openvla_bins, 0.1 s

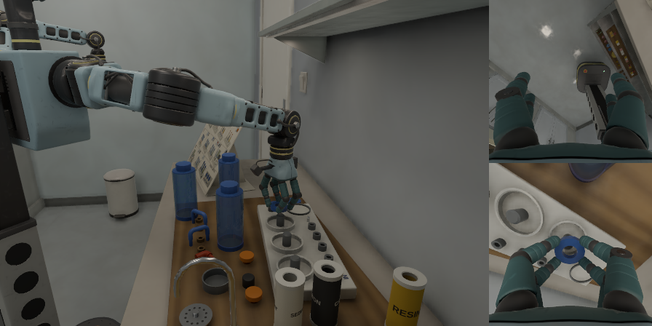R 93 110 839, -1 95 33, -56 -27 78, 26, tips 19 -22 130, 19 20 130, -19 20 130, -19 -23 131. L -604 -288 1334, 0 95 31, 84 17 -52, 112, tips 19 66 131, 19 -66 131, -19 -66 131, -19 66 131. Base. Camera 470, 0 -95 -32

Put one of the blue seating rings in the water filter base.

128 128 128 128 128 128 26 128 128 128 128 128 128 128 128 128 128 128 128 128 128 128 128 128 128 255 128 128 128 128 128 128 128 128 128 128 128 128 128 128 128
